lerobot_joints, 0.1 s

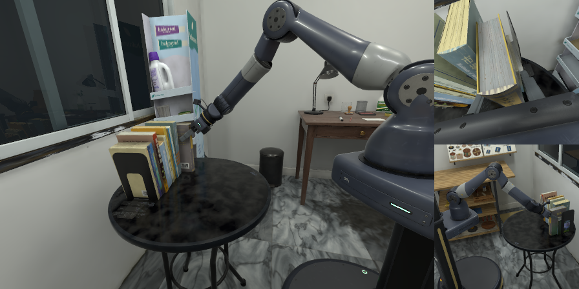R joints 57 64 67 -94 -26 73, 517 -535 160, 72 -32 -62, -41 -91 0, 51. Torso joints 501. Base. Camera 589 306 390, -24 -92 -31, -97 26 -4
{"j1.pos": 57.3, "j2.pos": 64.3, "j3.pos": 66.7, "j4.pos": -94.1, "j5.pos": -25.6, "j6.pos": 72.7, "grip.pos": 46, "t1.pos": 501.0, "forward.pos": 0.0, "left.pos": 0.0, "turn_left.pos": 0.0}

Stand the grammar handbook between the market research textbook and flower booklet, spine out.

{"j1.pos": 57.8, "j2.pos": 63.9, "j3.pos": 68.3, "j4.pos": -92.0, "j5.pos": -25.9, "j6.pos": 70.0, "grip.pos": 46, "t1.pos": 501.0, "forward.pos": 0.1, "left.pos": 0.1, "turn_left.pos": 0.0}
